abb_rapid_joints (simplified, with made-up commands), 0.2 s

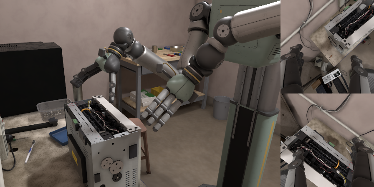R joints 30 -13 8 103 -22 -91 63, 704 -146 1122, 64 19 -74, 56 -77 29, 126, tips 0 -77 145, 23 74 147, 0 74 147, -23 74 147. L joints 109 40 -118 116 -41 -24 -161, 616 101 1101, 59 -28 -76, -67 -69 -27, 126, tips 0 76 145, 23 -74 147, 0 -74 147, -23 -74 147. Torso joints 849. Camera 992 585 1403, -52 -78 -35, -83 55 1
T_ROB_R: MoveAbsJ [29.8,-13.4,8.5,102.7,-22.1,-91.5,63.0], v10, fine, tool0;
T_ROB_R: g_MoveTo 126.1;
T_ROB_R: Set_thumb [0.0,-76.7,145.1];
T_ROB_R: Set_index [23.0,74.2,146.7];
T_ROB_R: Set_middle [0.0,74.3,146.7];
T_ROB_R: Set_ring [-23.0,74.4,146.6];
T_ROB_L: MoveAbsJ [108.6,40.2,-118.0,116.1,-41.3,-24.1,-161.2], v10, fine, tool0;
T_ROB_L: g_MoveTo 126.1;
T_ROB_L: Set_thumb [0.0,75.8,145.0];
T_ROB_L: Set_index [23.0,-74.1,146.5];
T_ROB_L: Set_middle [0.0,-74.1,146.5];
T_ROB_L: Set_ring [-23.0,-74.1,146.5];
Set_torso [849.5];

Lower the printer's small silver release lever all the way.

T_ROB_R: MoveAbsJ [29.9,-13.5,8.7,103.0,-22.2,-92.0,62.8], v20, fine, tool0;
T_ROB_R: g_MoveTo 125.8;
T_ROB_R: Set_thumb [0.0,-75.7,145.1];
T_ROB_R: Set_index [23.0,73.5,146.0];
T_ROB_R: Set_middle [0.0,73.6,146.0];
T_ROB_R: Set_ring [-23.0,73.5,146.7];
T_ROB_L: MoveAbsJ [108.8,40.8,-118.0,116.3,-41.5,-23.8,-161.5], v20, fine, tool0;
T_ROB_L: Set_thumb [0.0,75.5,144.5];
